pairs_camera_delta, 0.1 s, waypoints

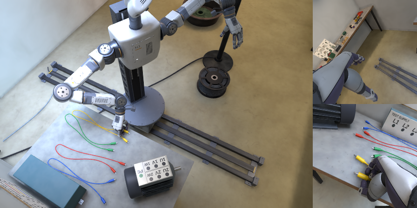R -198 181 1413, 28 62 73, -46 76 -47, 10, tips 17 29 106, 17 65 107, 6 43 74, -10 40 66, -22 39 60. L 421 -369 1289, 1 53 85, -55 -71 44, 96, tips 15 12 123, 21 -106 124, 4 -106 125, -13 -107 122, -28 -104 102. Base. Camera 1289, -1 -53 -85

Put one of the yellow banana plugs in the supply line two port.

R: position x=+0 y=+2 z=+3 rotation rx=+0.1 ry=-0.1 rz=+0.1 grip=-1 thumb thumb_x=+0 thumb_y=+2 thumb_z=+0 index index_x=+0 index_y=-3 index_z=+0 middle middle_x=+0 middle_y=+0 middle_z=-1 ring ring_x=+0 ring_y=+0 ring_z=-1 little little_x=+0 little_y=+0 little_z=+0 | L: position x=+0 y=+1 z=+0 | base forward=+0 left=+0 turn_left=+0.0
